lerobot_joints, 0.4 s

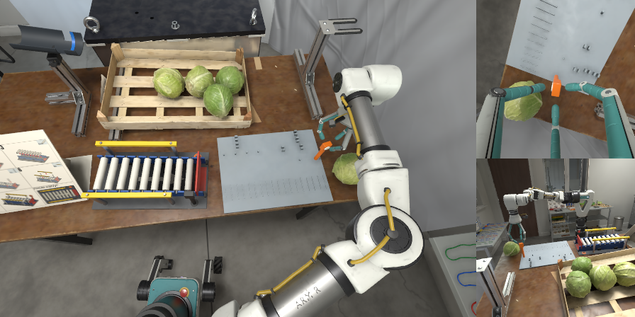R joints 123 59 -120 65 104 -88 3, 630 -605 162, 0 -1 -100, 100 0 0, 45, tips 0 -30 199, 25 14 199, -25 14 199. Torso joints 253. Base. Camera 227 -263 868, 41 -2 -91, 3 -100 3
{"j1.pos": 122.6, "j2.pos": 58.6, "j3.pos": -120.2, "j4.pos": 64.8, "j5.pos": 104.5, "j6.pos": -88.2, "j7.pos": 2.8, "grip.pos": 26, "thumb_x.pos": 0.0, "thumb_y.pos": -29.6, "thumb_z.pos": 199.3, "index_x.pos": 24.8, "index_y.pos": 14.2, "index_z.pos": 199.4, "middle_x.pos": -25.3, "middle_y.pos": 14.3, "middle_z.pos": 199.5, "t1.pos": 252.6, "forward.pos": 0.0, "left.pos": 0.0, "turn_left.pos": 0.0}

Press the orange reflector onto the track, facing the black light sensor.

{"j1.pos": 120.0, "j2.pos": 59.2, "j3.pos": -119.8, "j4.pos": 65.8, "j5.pos": 104.3, "j6.pos": -85.4, "j7.pos": 2.8, "grip.pos": 26, "thumb_x.pos": 0.0, "thumb_y.pos": -29.7, "thumb_z.pos": 199.2, "index_x.pos": 25.1, "index_y.pos": 14.2, "index_z.pos": 199.4, "middle_x.pos": -25.5, "middle_y.pos": 14.3, "middle_z.pos": 199.5, "t1.pos": 252.6, "forward.pos": 0.0, "left.pos": 0.0, "turn_left.pos": 0.0}
